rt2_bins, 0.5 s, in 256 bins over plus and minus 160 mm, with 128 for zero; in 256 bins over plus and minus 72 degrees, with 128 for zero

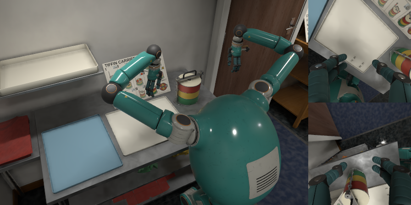R 402 -391 1050, -1 0 -100, -94 35 1, 60, tips 0 -39 146, 12 38 147, -12 38 147. L 432 148 1055, 0 0 -100, 52 -86 0, 59, tips 0 39 145, 12 -38 147, -12 -38 146. Base. Camera -462 655 1844, 66 -37 -65, -50 -87 -1

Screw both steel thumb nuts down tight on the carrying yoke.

1 128 128 128 128 128 128 134 128 128 128 128 128 128 128 128 128 128 128 128 128 128 128 134 128 128 128 128 128 128 128 128 128 128 128 128
